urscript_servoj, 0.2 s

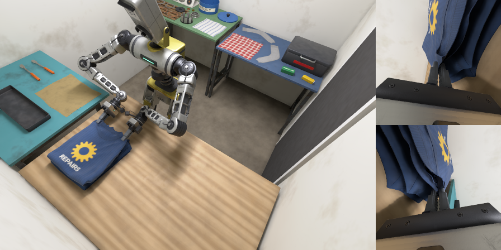R joints 56 39 -112 118 -31 -87 21, 443 -127 848, 96 2 -28, 28 1 96, 6. L joints 62 24 -118 113 -22 -98 25, 440 75 847, 96 2 -27, -27 0 -96, 5. Torso joints 410. Base. Camera 782 662 1841, -53 -29 -80, -57 82 8
servoj([0.9757, 0.6824, -1.9524, 2.0660, -0.5433, -1.5175, 0.3603]) # right
rq_move(241) # right
servoj([1.0762, 0.4266, -2.0637, 1.9805, -0.3887, -1.7101, 0.4369]) # left
rq_move(243) # left
set_torso([0.410])
set_base([0.000, 0.000, 0.0000])

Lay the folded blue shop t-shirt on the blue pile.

servoj([0.9624, 0.6793, -1.9609, 2.0619, -0.5730, -1.5315, 0.3670]) # right
servoj([1.0626, 0.4208, -2.0739, 1.9724, -0.4203, -1.7250, 0.4514]) # left
rq_move(255) # left
